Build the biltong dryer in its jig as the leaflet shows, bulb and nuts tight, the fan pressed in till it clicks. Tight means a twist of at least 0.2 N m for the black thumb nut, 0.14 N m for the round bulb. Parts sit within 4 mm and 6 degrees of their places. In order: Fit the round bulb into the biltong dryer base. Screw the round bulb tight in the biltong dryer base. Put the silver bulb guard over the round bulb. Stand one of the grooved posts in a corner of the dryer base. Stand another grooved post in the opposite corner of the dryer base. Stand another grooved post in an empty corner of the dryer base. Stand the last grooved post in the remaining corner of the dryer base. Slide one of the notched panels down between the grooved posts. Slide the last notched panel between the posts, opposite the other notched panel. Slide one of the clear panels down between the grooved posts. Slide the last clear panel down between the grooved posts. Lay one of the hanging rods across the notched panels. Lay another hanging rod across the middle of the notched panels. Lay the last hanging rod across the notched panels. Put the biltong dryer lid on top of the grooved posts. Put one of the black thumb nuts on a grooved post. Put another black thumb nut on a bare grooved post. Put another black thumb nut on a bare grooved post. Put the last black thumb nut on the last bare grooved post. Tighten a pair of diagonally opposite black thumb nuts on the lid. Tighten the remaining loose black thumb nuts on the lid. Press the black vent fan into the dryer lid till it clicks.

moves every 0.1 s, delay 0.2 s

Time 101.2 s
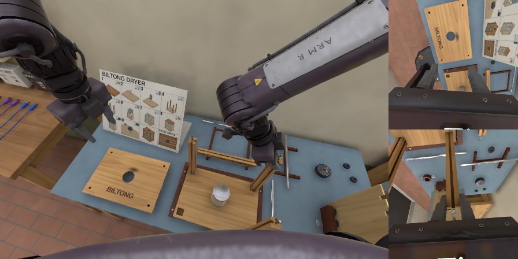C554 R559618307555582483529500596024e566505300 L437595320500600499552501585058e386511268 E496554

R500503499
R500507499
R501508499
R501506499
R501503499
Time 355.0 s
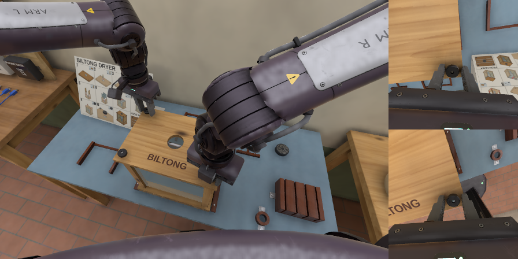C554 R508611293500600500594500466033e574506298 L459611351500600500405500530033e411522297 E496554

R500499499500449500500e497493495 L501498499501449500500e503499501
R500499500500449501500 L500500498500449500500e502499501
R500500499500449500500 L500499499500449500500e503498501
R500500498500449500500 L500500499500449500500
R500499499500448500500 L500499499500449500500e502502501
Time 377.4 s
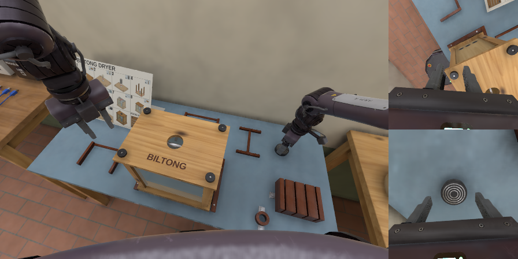C554 R601673352500600500428500430085e607557292 L437594320500600500575500566038e387508267 E496554

hold
hold
R498499499
L499500499
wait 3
R500507498
R500515497
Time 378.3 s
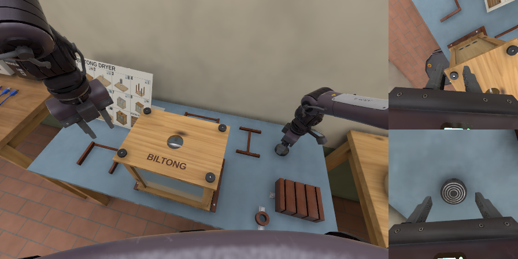C554 R601673352500600500428500430085e607557292 L437595320500600500575500566038e387508267 E496554

R500519497
R500517498
R499510499
hold
hold
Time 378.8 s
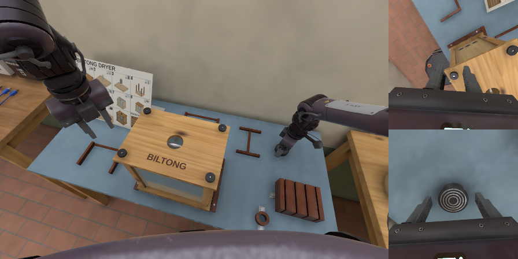C554 R601680352500600500428500430085e604562294 L437595320500600500575500566038e387508267 E496554

R500498499500500500460
R500499499500500500460
R500499499500500500460
R499499499500500500460
R499499499500500500460
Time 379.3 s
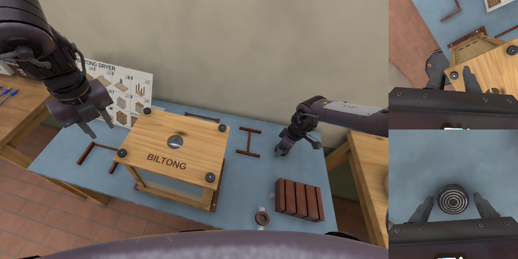C554 R601681352500600500428500430066e604563294 L437595320500600500575500566038e387508267 E496554

R499499499500500500490
R500499499500500500490
R500499499500500500490
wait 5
R499487498
R498475499501499500500e507483497
R495465501501496500500 L499499498
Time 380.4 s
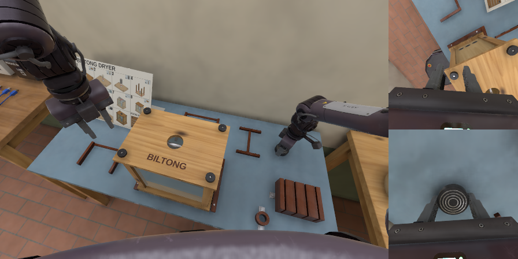C554 R601681352500600500428500430057e605561294 L437595320500600500575500566038e387508267 E496554

R489460502500493500500
R484454503499489500500
R481450504499487500500
R480449505500486500500
R480448505500486500500e498476501
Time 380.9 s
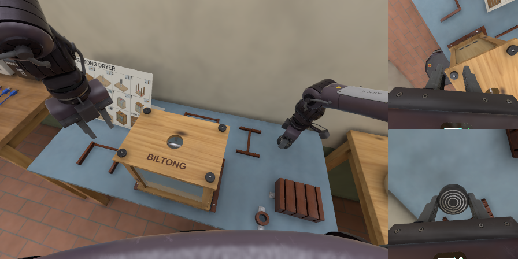C554 R596660354500600500438500421057e609549291 L437594320500600500575500566038e387508267 E496554

R481448505499487500500e494476504
R480448505499487500500e492478505
R480449504500486500500e491479505
R479448505500486500500e490479505
R478449504500486500500e486477507
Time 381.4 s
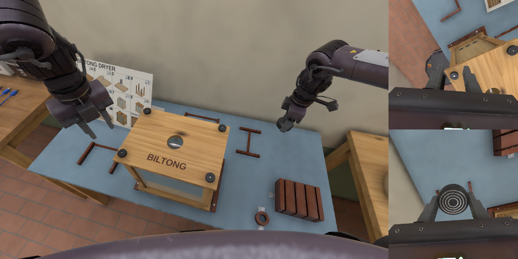C554 R585632357499600500461500408057e608536290 L437595320500600500575500566038e387508267 E496554

R475452502500485500500e482470507
R467458499500485499500e480471507
R459466496500484499500e477473508
R452478491499484500500e477479509
R449488487500485500500e479487510
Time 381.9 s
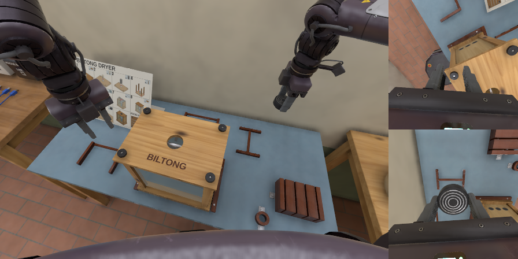C554 R570606359500600501488501401057e600521292 L437594320500600500575500566038e387508267 E496554

R447495486500486500500e479492511
R447499485500486501500e474488511
R447500485500486501500e472488511
R448499484500487501500e471493512
R447499484500487501500e470496513
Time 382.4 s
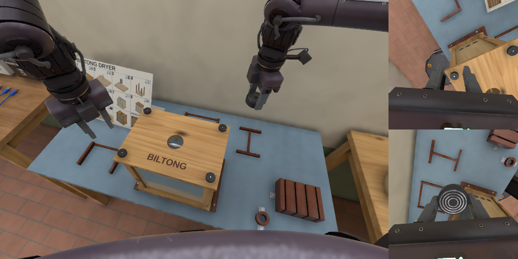C554 R545602353500600500514500401057e590515296 L437595320500600500575500566038e387508267 E496554

R448499485500486500500
R448499483500486500500
R449499480500486500500
R452499475500486501500
R454499470500486501500e470497504
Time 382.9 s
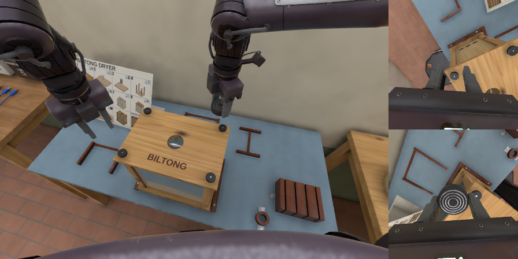C554 R516602345500600500539500408057e574512302 L437595320500600500575500566038e388508267 E496554

R458499466500486500500e471495502
R462499463500487500500e473497501
R468500466500489501500e478498500
R476500472500491501500
R487499484500494500500
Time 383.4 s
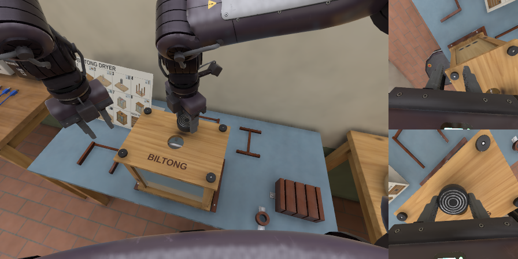C554 R489602327500600500563500423057e556510305 L437595320500600500575500566038e388508267 E496554

R497499494
hold
hold
hold
hold
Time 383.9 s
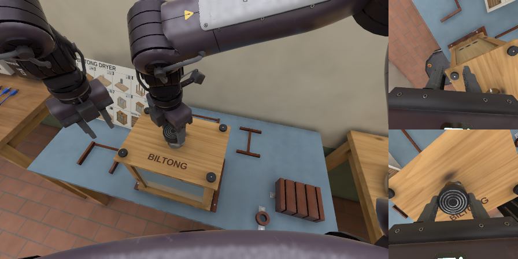C554 R484602322500600500569500427057e553510304 L437595320500600500575500566038e388508267 E496554

R502499499
R503500499
hold
hold
hold
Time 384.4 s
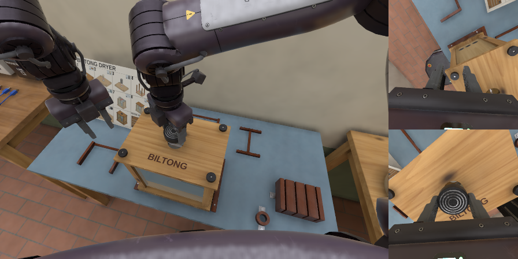C554 R484602322500600500569500427057e554510304 L437595320500600500575500566038e388508267 E496554

R501502498
R502506498
R502512498
R501515499
R501512499
R502507499
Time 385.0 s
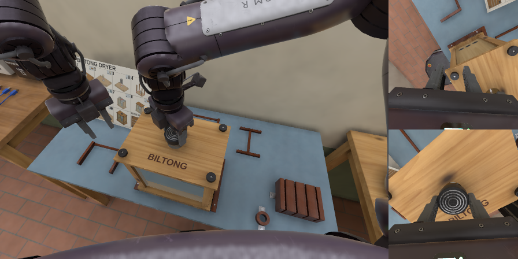C554 R484605322500600500569500427057e554511305 L437595320500600500575500566038e388508267 E496554

R502505499
R501505499500500501500
hold
hold
hold
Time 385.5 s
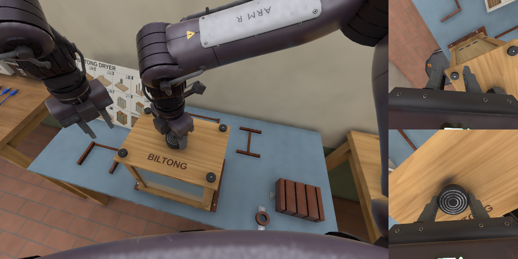C554 R484610322500600500569500427057e553514307 L437595320500600500575500566038e388508267 E496554

R501502499
R501504499
hold
hold
R502505499
R502508499
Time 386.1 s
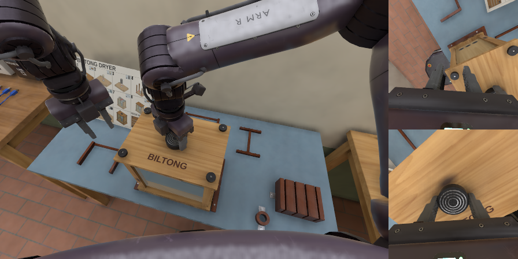C554 R484611322500600500569500427057e553514307 L437595321500600500575500566038e388508267 E496554

R502511499
R502513499
R502513499
hold
hold
R502509499
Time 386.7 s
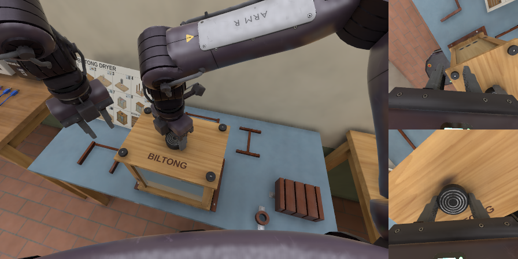C554 R484611323500600500569500427057e553515308 L437595321500600500575500566038e388508268 E496554

R502505499
R502501499
R502497499
R502496499
hold
hold
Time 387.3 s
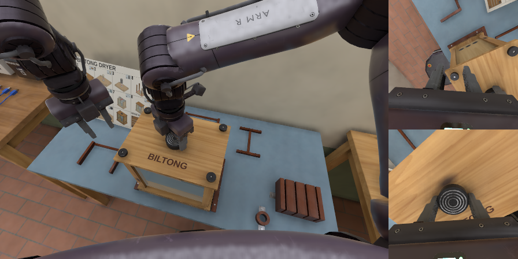C554 R484611322500600500569500427057e554515307 L437595321500600500575500566038e388507267 E496554

hold
R502497499
R502499499500500500516
hold
hold
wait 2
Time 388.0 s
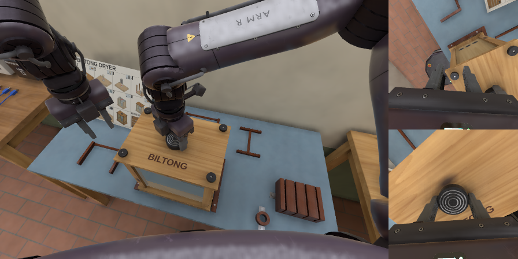C554 R485611322500600500569500427065e554515307 L437595320500600500575500566038e388508267 E496554

hold
hold
hold
hold
R501487499
R501475499
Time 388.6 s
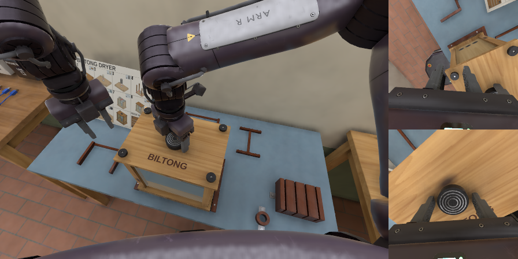C554 R485611322500600500569500427073e553515307 L437595320500600500575500566038e388508267 E496554

R503469498e504484491
R506469496e507483490
R517472494e517485490
R530476491e528483485
R539478489e535481480
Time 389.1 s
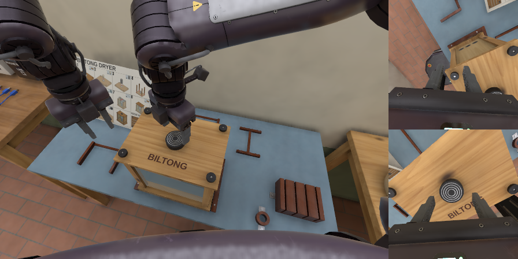C554 R486597321500600500569500427073e556508304 L437595320500600500575500566038e388508267 E496554

R543481487e538486480
R538484487
R530488490
R516493495
R505498498
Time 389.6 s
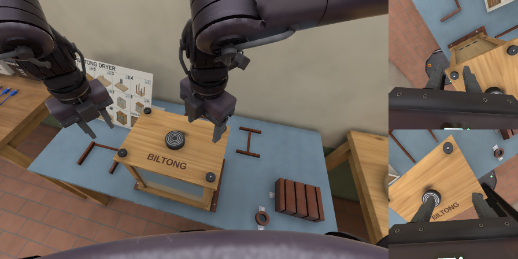C554 R507586315499600501569501427073e577501292 L437594321500600500575500566038e387508267 E496554

hold
hold
hold
hold
hold
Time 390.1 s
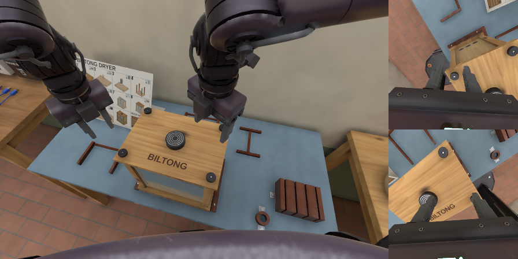C554 R508586315500600500569500427073e579500292 L437595320500600500575500566038e388508267 E496554

hold
hold
hold
hold
hold
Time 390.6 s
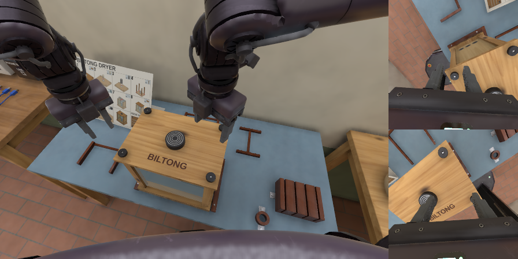C554 R508586315500600500569500427073e579500292 L437595320500600500575500566038e388508267 E496554

hold
hold
hold
hold
hold
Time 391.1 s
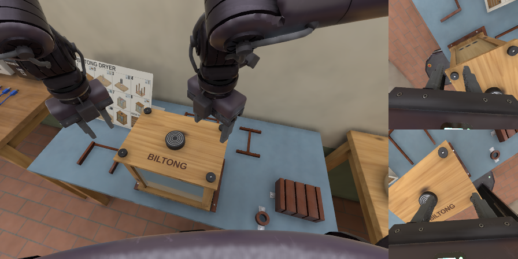C554 R508586315500600500569500427073e579500292 L437595320500600500575500566038e388508267 E496554

done
